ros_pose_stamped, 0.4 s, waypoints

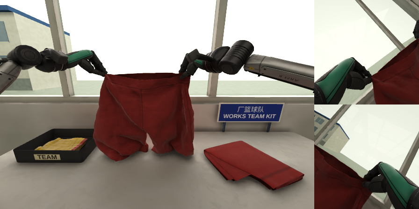R 743 -105 1205, 71 29 -64, 63 16 76, 0, tips 16 42 125, 22 55 127, 5 51 127, -13 47 122, -28 49 109. L 746 224 1216, 70 -38 -61, -54 28 -80, 0, tips 15 -41 125, 23 -53 126, 2 -47 124, -12 -47 122, -28 -49 109. Base. Head 0 -2. Camera 226 0 1213, 97 0 -25, 0 -100 0
right_pose: {position: {x: 0.7430, y: -0.1050, z: 1.2054}, orientation: {x: 0.537, y: 0.730, z: 0.360, w: 0.221}}
right_gripper: {position: 0.0000}
right_thumb: {thumb_x: 0.0162, thumb_y: 0.0425, thumb_z: 0.1252}
right_index: {index_x: 0.0217, index_y: 0.0546, index_z: 0.1268}
right_middle: {middle_x: 0.0048, middle_y: 0.0510, middle_z: 0.1269}
right_ring: {ring_x: -0.0128, ring_y: 0.0474, ring_z: 0.1221}
right_little: {little_x: -0.0276, little_y: 0.0490, little_z: 0.1095}
left_pose: {position: {x: 0.7456, y: 0.2240, z: 1.2165}, orientation: {x: -0.460, y: 0.769, z: -0.382, w: 0.226}}
left_gripper: {position: 0.0000}
left_thumb: {thumb_x: 0.0155, thumb_y: -0.0410, thumb_z: 0.1246}
left_index: {index_x: 0.0225, index_y: -0.0526, index_z: 0.1264}
left_middle: {middle_x: 0.0024, middle_y: -0.0469, middle_z: 0.1245}
left_ring: {ring_x: -0.0123, ring_y: -0.0467, ring_z: 0.1218}
left_little: {little_x: -0.0276, little_y: -0.0491, little_z: 0.1093}
base: {forward: 0.0000, left: 0.0000, turn_left: 0.000}
head: {pan: -0.001, tilt: -0.036}

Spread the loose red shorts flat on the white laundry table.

right_pose: {position: {x: 0.7181, y: -0.1053, z: 1.1805}, orientation: {x: 0.543, y: 0.735, z: 0.348, w: 0.210}}
right_thumb: {thumb_x: 0.0199, thumb_y: 0.0798, thumb_z: 0.1054}
right_index: {index_x: 0.0187, index_y: 0.0301, index_z: 0.1162}
right_middle: {middle_x: 0.0050, middle_y: 0.0377, middle_z: 0.1195}
right_little: {little_x: -0.0270, little_y: 0.0492, little_z: 0.1094}
left_pose: {position: {x: 0.7197, y: 0.2248, z: 1.1899}, orientation: {x: -0.464, y: 0.776, z: -0.368, w: 0.214}}
left_gripper: {position: 0.0002}
left_thumb: {thumb_x: 0.0196, thumb_y: -0.0770, thumb_z: 0.1057}
left_index: {index_x: 0.0182, index_y: -0.0284, index_z: 0.1153}
left_middle: {middle_x: 0.0045, middle_y: -0.0393, middle_z: 0.1202}
left_ring: {ring_x: -0.0123, ring_y: -0.0468, ring_z: 0.1219}
left_little: {little_x: -0.0280, little_y: -0.0486, little_z: 0.1093}
base: {forward: 0.0001, left: 0.0002, turn_left: 0.000}
head: {pan: -0.001, tilt: -0.034}
